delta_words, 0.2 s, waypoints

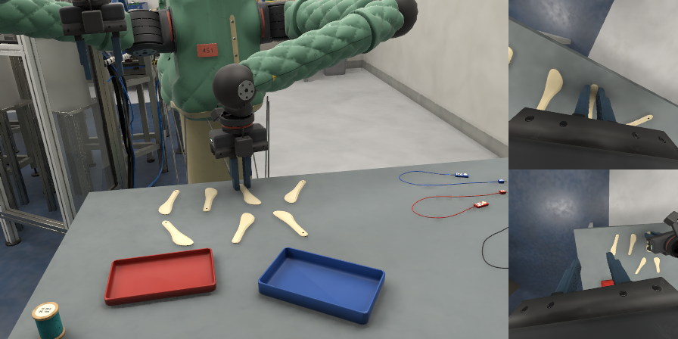R -299 167 886, 0 100 0, 97 0 25, 48. L -49 418 885, 0 100 0, 95 0 32, 13. Camera 430, -2 40 92, 100 5 0

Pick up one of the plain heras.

R right 6 down 3 near 4 tipaway 1 cw 1 L right 1 up 6 tipaway 0 close 13
